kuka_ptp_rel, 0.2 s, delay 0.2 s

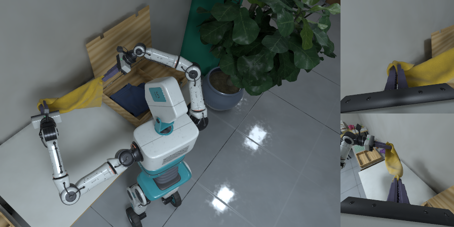R joints 151 4 -124 66 -1 57 -24, 459 151 1357, 17 72 -67, 92 -35 -14, 3. L joints 121 100 -80 110 94 -59 3, 487 486 1292, 93 -13 -33, -15 -99 -3, 4. Torso joints 377. Base. Camera -505 532 2528, 42 -40 -82, -54 -83 13

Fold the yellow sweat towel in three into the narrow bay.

R: PTP_REL {A1 -0.85, A2 -0.65, A3 0.54, A4 -2.19, A5 -0.67, A6 0.99, A7 6.95}
R: GRIP(0.1)
L: PTP_REL {A1 1.52, A2 0.61, A3 3.76, A4 -2.50, A5 4.23, A6 -9.34, A7 1.25}
L: GRIP(62.1)
